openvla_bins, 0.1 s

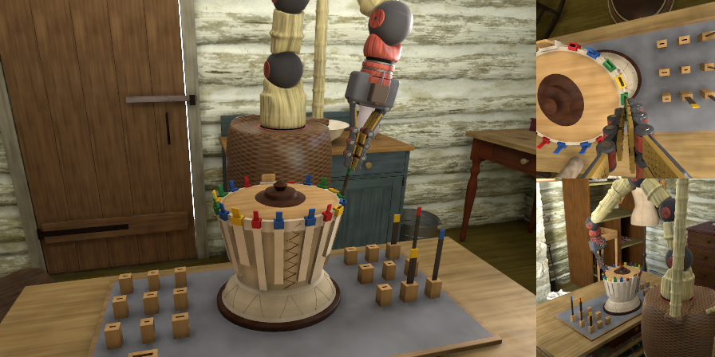R 180 -40 788, -20 94 28, 97 16 17, 2. Base. Camera 551, 0 -95 -32

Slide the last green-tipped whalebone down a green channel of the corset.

126 137 131 128 128 128 0 128 128 128
